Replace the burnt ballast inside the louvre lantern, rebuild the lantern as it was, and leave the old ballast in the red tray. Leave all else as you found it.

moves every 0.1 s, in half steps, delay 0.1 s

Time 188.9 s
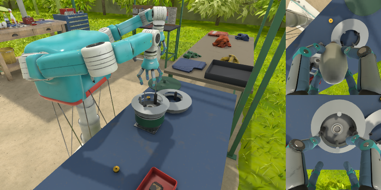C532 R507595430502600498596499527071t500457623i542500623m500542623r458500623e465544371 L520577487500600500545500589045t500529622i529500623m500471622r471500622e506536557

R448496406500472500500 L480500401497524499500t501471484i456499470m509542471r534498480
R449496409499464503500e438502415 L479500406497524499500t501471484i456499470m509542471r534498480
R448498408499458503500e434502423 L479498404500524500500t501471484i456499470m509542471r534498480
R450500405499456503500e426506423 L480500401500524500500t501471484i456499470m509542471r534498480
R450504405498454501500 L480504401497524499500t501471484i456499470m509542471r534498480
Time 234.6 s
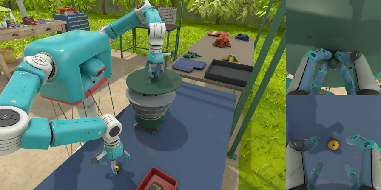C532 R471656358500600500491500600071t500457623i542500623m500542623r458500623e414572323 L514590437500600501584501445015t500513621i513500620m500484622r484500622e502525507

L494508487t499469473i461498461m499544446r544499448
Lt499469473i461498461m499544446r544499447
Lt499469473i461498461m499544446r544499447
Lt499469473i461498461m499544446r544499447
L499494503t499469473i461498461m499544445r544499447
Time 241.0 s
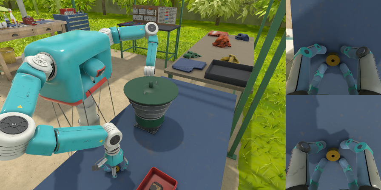C532 R470666358500600500491500600043t500472623i528500623m500528623r472500623e415578324 L511666502500600500589500546044t500528623i528500623m500471623r471500624e513557550

Rt500507498i488500496m500489497r512500496 Lt500492497i488500496m500511497r512500496
Rt500505500i495500500m500495500r505500500 Lt500495500i495500500m500505500r506500500
Rt500504501i497500501m500497501r503500501 Lt500497501i498500501m500503501r503500501
Rt500503501i503500501m500503501r496500501 Lt500498501i504500501m500502501r497500501
Rt500502499i496500498m500496498r504500498 Lt500497499i495500499m500505499r505500498
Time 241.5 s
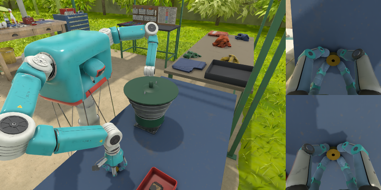C532 R470666358500600500491500600027t500480623i520500623m500520623r480500623e415578324 L511666502500600500589500546027t500520623i520500623m500479623r480500623e513557550

Rt500510495i485500493m500485493r515500493 Lt500490495i485500494m500514493r515500493
Rt500515492i477500488m500477488r524500488 Lt500485492i477500488m500521488r523500488
Rt500515492i478500488m500478488r523500488 Lt500485492i479500488m500522488r522500488
R498488501m500479489 L498488501m500520489
R499470503 L498470501e497474503
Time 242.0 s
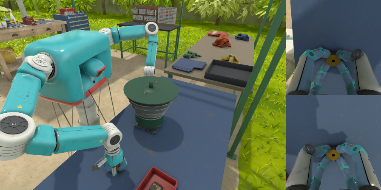C532 R470666358500600500491500600020t500483622i517500621m500517621r483500622e415578324 L511666502500600500589500546021t500517622i517500622m500483622r483500622e513557550

R501446502 L500448500e492458509
R501426504500498500500 L500430500500498500500e487448517
R503412509500490500500 L497414499500494500500e480442523
R507398515500478500500 L497400499500490500500e474436530
R509394520500470500500 L498392501500484500500e468432530
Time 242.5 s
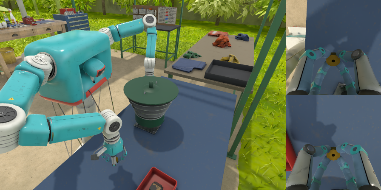C532 R471648360501600500485500599020t500483622i517500621m500517622r483500622e414570323 L511648502500600500587500549021t500517622i517500622m500483622r483500622e510546553

R511394528500464500500 L498390501500480500500
R513394532499462503500 L498390501500478500500
R515394533499460503500 L498390501500478500500
R518394536500460500500 L501388496501478502500
R518398536500460500500 L501390489501478502500
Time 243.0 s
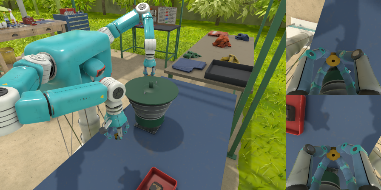C532 R475619367500600500451500587020t500483622i517500621m500517622r483500622e416558324 L511618502501600499576500565021t500517622i517500622m500483622r483500622e499529563

R520400540500460500500e533460518 L505394477500478500500e473456496
R523404549500460500500e541460522 L511398463500478500500
R528416560501464502500 L517412444502480499500
R535432573501470502500 L524434425502482499500
R538452584500480500500 L529458410500488500500
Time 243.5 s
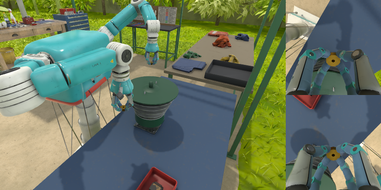C532 R482594381500600500423500564020t500483622i517500621m500517622r483500622e428548330 L514592492501600500562499579021t500517622i517500622m500483622r483500622e494518560

R542472596500490500500 L533478401
R543488599e581490566 L529492398
R545498599e574492570 L527500398
R544504595e568500572 L515504400
R542510587t500513493r522499487e559504571 L496510406
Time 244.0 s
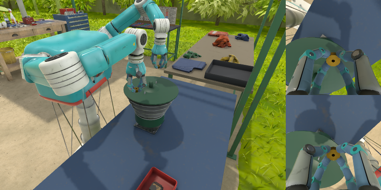C532 R494590407499600499419500559020t500483622i517500621m500517622r483500622e449544347 L522589464500600501559499581021t500517622i517500622m500483622r483500622e500517534

R537512572 L484512425
R527512556 L475512445
R518506534 L479508469
L490502489
R499498503
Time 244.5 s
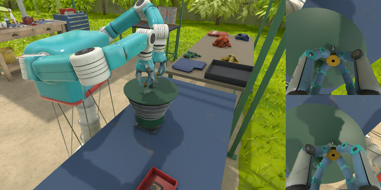C532 R502593422499600499419500559020t500483622i517500621m500517622r483500622e461546362 L519592448500600500559500581021t500517622i517500622m500483622r483500622e501520517

L498496501
hold
R497500499502490499500 L498500501500490500500
R497506499501474497500 L499508503500474500500
R498512501499458498500 L498514501500458500500
R499514503500444500500 L498516501500444500500
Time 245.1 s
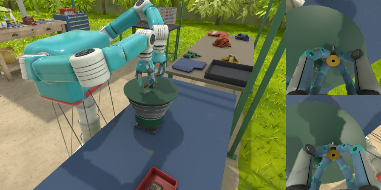C532 R502594422500600500414500551020t500483622i517500621m500517622r483500622e461547362 L519593448500600500551500586021t500517622i517500622m500483622r483500622e501520516

R498512501500442500500 L499516503500442500500
R498510501499452498500 L498512501502452499500
R498512501499466498500 L496512499500466500500
R496516501502482499500 L498516501500482500500
R498518501e499504496 L499520503
